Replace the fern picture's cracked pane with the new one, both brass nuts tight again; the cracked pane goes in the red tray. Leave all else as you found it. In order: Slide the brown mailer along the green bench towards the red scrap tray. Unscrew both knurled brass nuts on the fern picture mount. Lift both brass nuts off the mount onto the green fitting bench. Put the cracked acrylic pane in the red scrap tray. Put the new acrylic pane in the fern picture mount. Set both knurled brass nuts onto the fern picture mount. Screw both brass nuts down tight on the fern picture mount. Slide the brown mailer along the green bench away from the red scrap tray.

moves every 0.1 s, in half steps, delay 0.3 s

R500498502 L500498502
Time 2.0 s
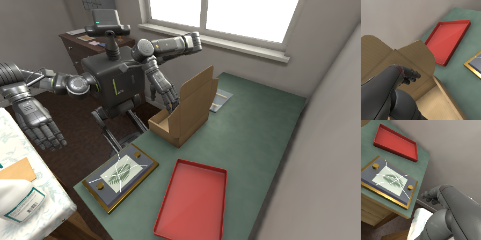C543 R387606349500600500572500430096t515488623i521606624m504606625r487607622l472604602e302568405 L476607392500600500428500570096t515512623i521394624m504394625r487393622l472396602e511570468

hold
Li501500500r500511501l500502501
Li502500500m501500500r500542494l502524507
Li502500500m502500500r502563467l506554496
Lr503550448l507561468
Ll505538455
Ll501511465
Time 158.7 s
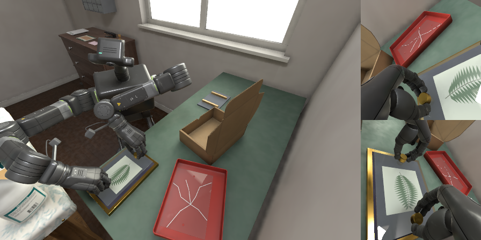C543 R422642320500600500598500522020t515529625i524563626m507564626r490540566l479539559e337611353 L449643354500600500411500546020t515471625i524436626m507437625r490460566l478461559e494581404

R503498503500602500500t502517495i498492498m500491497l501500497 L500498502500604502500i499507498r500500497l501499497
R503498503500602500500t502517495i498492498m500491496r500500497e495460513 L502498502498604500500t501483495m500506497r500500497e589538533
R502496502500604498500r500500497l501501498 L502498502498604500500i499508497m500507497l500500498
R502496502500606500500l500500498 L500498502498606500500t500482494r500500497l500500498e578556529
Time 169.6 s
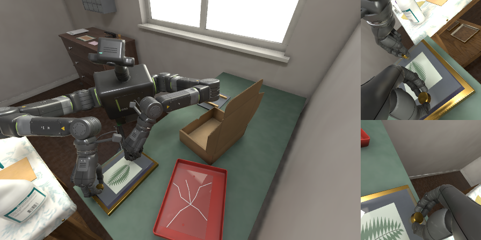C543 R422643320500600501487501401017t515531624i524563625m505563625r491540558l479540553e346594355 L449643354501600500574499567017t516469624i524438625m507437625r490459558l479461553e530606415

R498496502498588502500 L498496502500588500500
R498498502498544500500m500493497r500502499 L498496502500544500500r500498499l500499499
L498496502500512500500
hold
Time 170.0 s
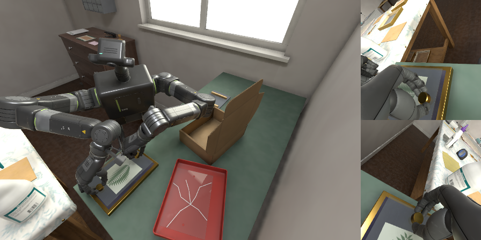C543 R422643320500600500422500437017t515531624i523563625m505563625r490542557l478541551e367583356 L450643354500600500600500498017t515469624i524438625m507437625r490458556l478459551e522619405

hold
hold
hold
hold
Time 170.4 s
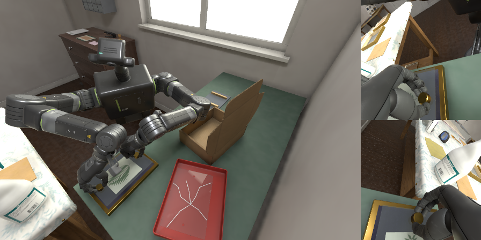C543 R422643320500600500411499454017t515531624i523563625m506562625r490543556l478541551e371583356 L449643354500600500598500479017t515470624i524438625m507438625r490456556l478458550e518619402

hold
R500498502500492500500t501511497i499495499m500495498 L498496502500492500500t500490497i499506498m500505498
R500498502500478500500t500503500i500499500m500499500 L498496502500478500500t500498500i500501500m500501500
R498498502500444500500t500499500i500501500m500501500e458494505 L498496502500442500500t500501500i500499500m500499500
R498498502500408500500t500499500i500501500m500501500 L500496502500408500500i500498500m500498500
R498498502500388500500t500498500i500502500m500502500e406502511 L500498502498390500500t501501500i500497500m500498500
R500496502500388500500t500498500i500503500m500503500 L500498502498388500500t501502500i500497500m500498500
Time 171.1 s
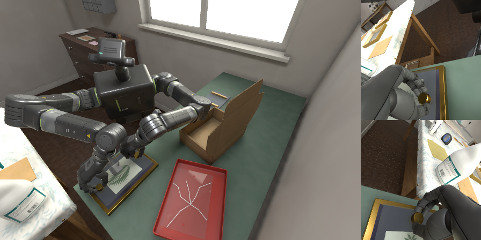C543 R422643320500600500414500448018t515531624i523563625m505563625r490543556l478541551e370583356 L449643354500600500599500485018t515471624i524438625m507437625r490456556l478458550e519619403

R500496502500390500500t499497500i500503500m500503500 L498498502498390500500t501503500m500497500
R500498502500392498500i500502500r500499502l500500502e400542510 L498498502500392500500t500502500i500497500m500498500r500501502l500501501
R498498502500394498500t500499500r500498504 L498498502500394502500r500502504l500501503
R498496502500394498500m501501500r500497505l501498505e415548515 L498498502500392502500m500499500r500502507l501502506
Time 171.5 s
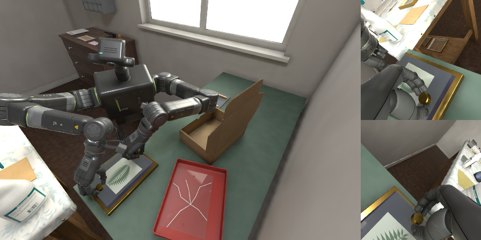C543 R422643320499600500464500407023t515528625i524566625m505565625r490543556l478541551e354583358 L449643354501600500588499548023t515473625i524435625m507435625r490456556l478458550e529614411

R500496502500394500500r500499505l500499503 L500496502498392500500r500501504l500501504
R500496500500396498500r500500504l501497504 L500496502498396498500r500500504l500500502
R500498500500400498500r500501503l501499503 L500498502500400500500r500500502l500500502
R500498500502402498500r500500502 L500498502500402500500r500500502e422460462
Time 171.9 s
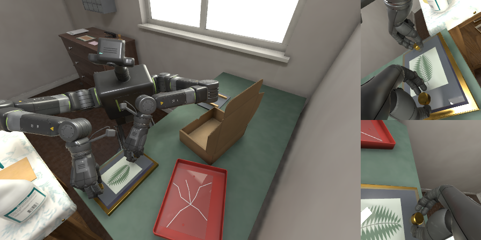C543 R422643320499600500526500403027t515526625i524568625m505567625r490542559l478541553e336591360 L449643354500600500543499590027t515475625i524432625m507433625r490458559l478459553e528603413

R502496502502404498500r500500502 L502498502500402500500r500500502
R502494502500400498500l500500501e525576464 L501496504502398500500l501500502e405456470
R500500502500392500500r500499501l500500501 L501500504502390500500r500501501e392438483
R500502500500400500500r500499501 L500498502502398498500r500501501e397444490
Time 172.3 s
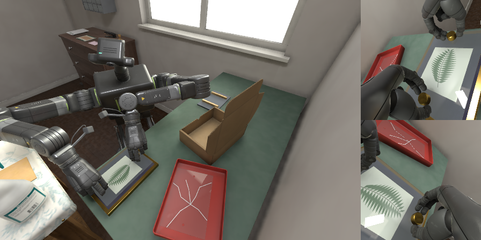C543 R422643320499600500586501449027t515526625i524568625m506568625r490541564l479539558e329600360 L449643354500600500468500595028t515475625i524432625m507432625r490459564l478460557e515594407

R502494502500436498500 L500494502500436498500l500501501
hold
hold
hold
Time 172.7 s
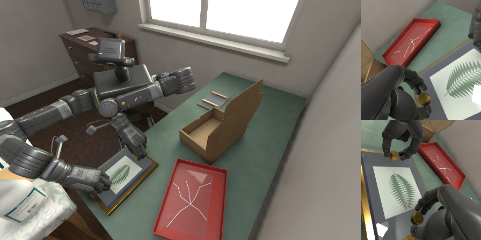C543 R422643319500600500599500514027t515526625i524568625m506568625r490540566l479539559e336611354 L449643354500600500415500552028t515475625i524432625m507432625r490459565l479460559e497583404

hold
hold
L500500502
hold
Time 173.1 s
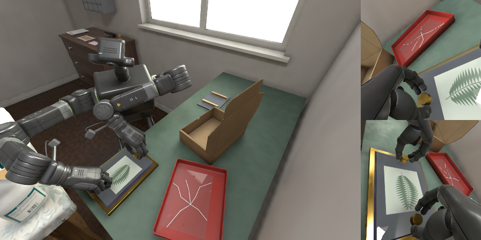C543 R422643320500600500597500525027t515526625i524568625m506568625r490540566l479539559e338612353 L449643354500600500410500543028t515475625i524432625m507432625r490460566l478461560e494583403

L500500502
hold
hold
hold
R501498504500504500500t500506500i500495500m500495500 L501498504500504500500t500495500i500505500m500504500
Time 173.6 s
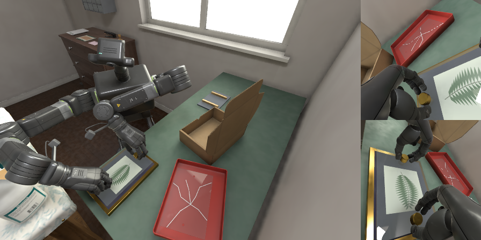C543 R422643319500600500597500525027t515526625i524568625m506568625r490540566l479539559e338612353 L449643354500600500410500543028t515475625i524432625m507432625r490460566l478461560e494583403

R499498504500510500500t500507500 L503498503500510500500t500494500
R498498502500522500500t500504500i500495500m500495500 L503498503500522500500i500506500m500504500
R501496504500536500500t500500499i500497500m500494500 L502498502500536500500t500500499i500506500m500504500
R503498503500564502500t502512497i499494499m500495498r500500499l500500499 L502498502500564502500i500506500m500505501
R500498502500588502500t503523492i498490496m499491495r500500497l500500498 L503498503500588502500t500494499i499503499m500501500e574510526
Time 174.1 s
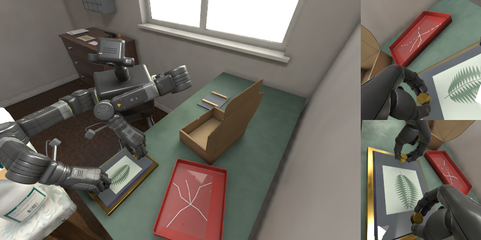C543 R422643320500600500598500520020t514529625i524564626m506564626r490540566l479539559e337612353 L449643354500600500412500547021t515472625i524436626m507435625r490460566l478461560e495583403

R500498502498602500500t504531488i498487495m499487493l501500497 L501498504500602502500t501481495i498506497m499504497r500500498l501499498
R501496504498604498500i498487495r500500497 L499498504498604500500t502472491i498511496m499509495r500500497
R502496502500604498500i498486495r500500497l501501497 L500498502498604500500t502471489i498515495m499512495l501500497e592542535
R502496502500606500500t504528489r500500497 L502498502498606500500i497515494r500500497l501500497
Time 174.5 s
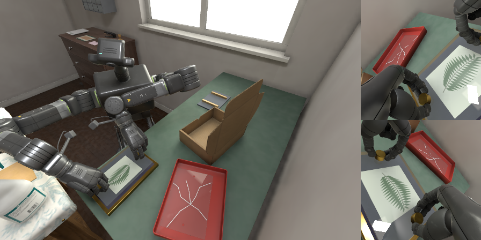C543 R422643320499600501597501476017t515531624i524562625m506562625r490540564l479539558e331610356 L449643354500600501441500581019t516472624i524439626m507438626r490460566l478461560e504584407

R502496502500608500500r500500497l500500498 L502498502500606502500m500512495r500500497
R502496502500606500500r500500497l500500498e560454482 L502498502500606502500i497515494r500500497l500500498e562564521
R502496502500604500500 L502498502500604502500r500500497l500500498
R500496502498604500500 L500498502500602502500
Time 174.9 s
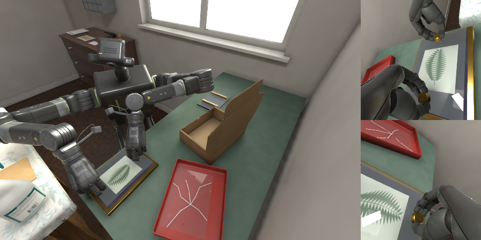C543 R422643320499600500558501419016t514532624i524562625m506563625r490540561l479540555e330604358 L449643354501600500508500600016t516469624i524438626m506438625r490460562l479461556e521591413

R500498502498604502500r500501498l500501499e594464479 L500498500500602502500t501473489r500499497l500499498e509588477
R500498502500606502500 L500498502500606502500
R500498502502608502500e606450497 L500498502500608502500
R500498502502612502500r499501499l500501499e612428516 L500498502500610500500m499512494r499499499l500499499
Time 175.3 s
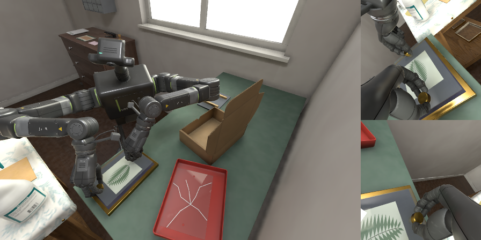C543 R422643320501600500493500400016t514531624i524562625m506562625r491540558l479540553e342596355 L449643354501600500570499572016t516469624i524438625m506438625r490460559l479460554e530603416

R500496502500608502500e609426527 L500498502500606500500
R498496502500580502500e582458518 L500498502500580502500
R498496502500546500500r500502499 L498498502500548500500m500513494r500499499l500499499
R498496502500520500500
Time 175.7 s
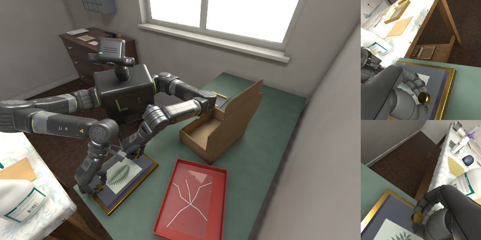C543 R422643320500600500429500429016t514532624i524562625m506562625r490541557l478541552e361587355 L450643354501600500600499509016t515469624i525438625m506438625r490459557l478459552e526616408

L498498502500506498500
hold
hold
R500498502500492500500t503520493i498490497m500491496 L500498502500492500500t502481493i498511496m500509496r500499500
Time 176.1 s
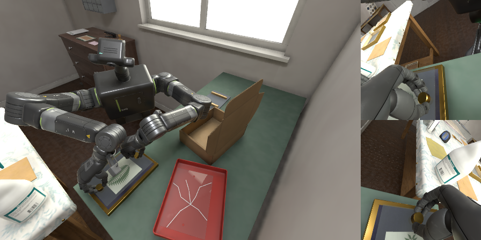C543 R422643320500600500411500454016t514531624i524562625m506562625r490543556l478541551e371581357 L450643354500600500598500479016t515469624i524439625m506438625r490458556l478458551e518618403

R500498502500478500500t501506498i499497499m500497499e489494505 L500498502500478500500t500494499i499503499m500503499r500499500
R498496502500442500500t500499500i500501500m500501500 L500498502500442500500t500501500i500499500m500499500r500501500
R498496502500408500500t500499500i500501500m500501500 L500498502500408500500i500498500m500499500r500501500
R500496502500390500500t500499500i500502500m500502500e405506507 L500498502500390500500t501501500i500498500m500498500e557466553
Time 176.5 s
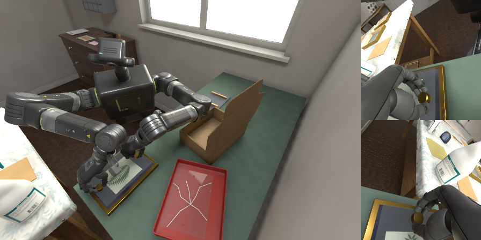C543 R422643320500600500413500451016t514531624i524562625m506563625r490543556l478541551e371581357 L450643354500600500598500482016t515469624i525439625m507437625r490457556l478458551e519618403

R500498502500388500500t499499500i500502500m500503500 L500498502500388500500t501502500i500498500m500498500e545438553
R500498502498392498500t499496500i500504500m500505500r500499502l500499502 L500498502498392500500t501504500i499495500m500496500r500500502l500501501
R498498502500394498500r500498504l500499503 L500498502498394500500i499495500r500501504l500502504
R498498502500394500500t500498500m500501500r500499503e406546511 L498498502500394500500i499496500m500499500r500503504l501503504e484428512
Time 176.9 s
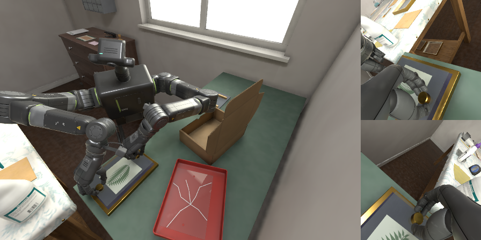C543 R422643320500600501455500411021t515528625i524564625m506565625r490543556l478541551e359581359 L450643354501600500592499540021t514471624i525436625m507434625r490458556l478458551e527615410

R498498502500394500500i499501500r500499506l501499506 L498498502500394502500r500501506l501501505
R500498502500392498500t501500500 L498498502500392500500i499499500
R500498502500398498500e448552506 L498498502498396500500l500500503e435438476
R500498500500402498500r500500502 L500498500500400500500i500501500r500500502
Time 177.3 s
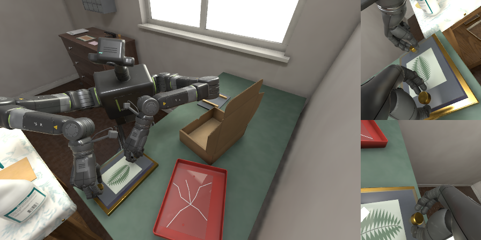C543 R422643320499600500525501403028t514525625i524568625m506569625r490541559l478540554e340587360 L450643354501600501543499590028t515475624i524431625m507431625r490460560l478461555e529601416

R500496500502404498500r500500502l500500501e484562485 L500498502500402500500r500500502l500500502
R500498500502402500500 L500498502500400500500r500500502
R500498500502398500500e525578464 L500498502500398498500l501500501e403462471
R500498502500392500500 L500498502502392498500
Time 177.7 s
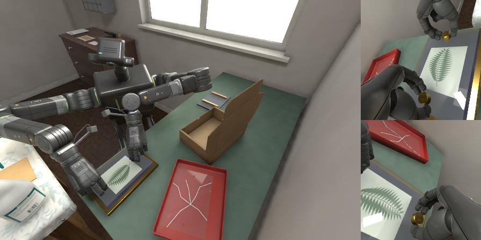C543 R422643320499600499580500441028t515525625i523568625m506568625r490541564l479539559e329597362 L449643354500600500477500597028t515475624i523431625m507432625r490460564l478461558e518589412

R501500504500402498500 L501496504502402500500e410484473
R503496503500438498500 L499496504500440500500
hold
hold
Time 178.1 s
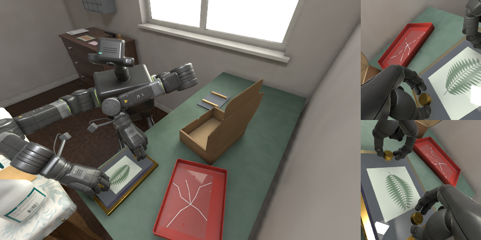C543 R422643319499600500600501505028t515525625i523568625m506568625r490541565l479539559e333610356 L450643354500600500420500560028t515475624i524432625m507432625r490460566l479461559e501582406

hold
hold
R500500502500504500500t500502500i500498500m500498500 L500500502502504500500t500499500i500501500m500502500
R500498502500510500500t500506500i500495500m500495500 L500500502502510500500t500495500i500505500m500505500
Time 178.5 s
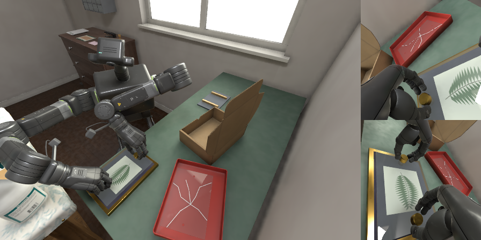C543 R422643320500600500597500523028t515525625i523568625m506568625r490541565l479539559e337611353 L450643354500600499411501545028t515475624i524432625m507432625r490460566l479461559e494581404

R500498502498522500500i500495500 L500498502500522502500m500505500
R500496502498538500500t500505500i500495500m500495500 L501496504500536502500t500496500i500505500m500505500
R501498504500564500500t500500499i500499500m500495500 L503498503500562502500t500501500i500505500m500505500
R501498504500588500500t502511497i499495498m500495498l500500499e463478525 L502498502500588500500i500503500m500500499e576512526
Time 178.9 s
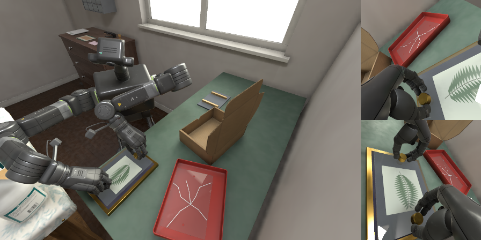C543 R422643319500600500598500519022t515528625i524565626m506565625r490541565l479539559e337611353 L449643354501600500413500549023t515473624i524434625m507435625r490460566l479461559e495581404

R501498504500600500500t503522493i498490497m499491496r500500497l500500497 L500498502498602500500t500489497i499504498m500504498r500500499l500500499
R501496504500600500500t504530488i498486495m499488493l501500497 L499498504498602500500t502476493i499508497m499508496r500500497l500500497
R502496502500588498500t504529489r500500497 L501498504498586500500t502470489i498512495m499513494e576534528
R502496502498574500500i498486495m500487494r500500497l501501498 L502498502500572502500r500500497l501500497
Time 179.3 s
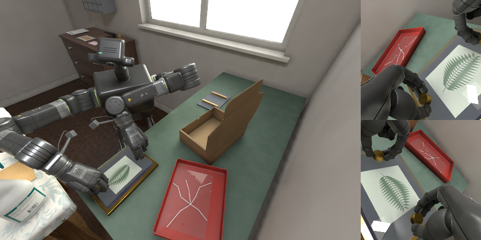C543 R422643320499600500596501473018t514529624i523563625m506563625r490541565l478539559e331609357 L450643354500600501443499582020t515474625i524438626m507438625r490460566l479461559e504582407

R502496502498564500500l500500498 L500498502500562502500i498514495m500513494r500500497
R502496502498560500500r500500497l500500498e525472494 L500498502500560502500l501499498
R500496502500560500500r500500497l500500498 L500498502498560500500r500500497l500500498
R500496502500560500500 L500498502500560500500e534532513
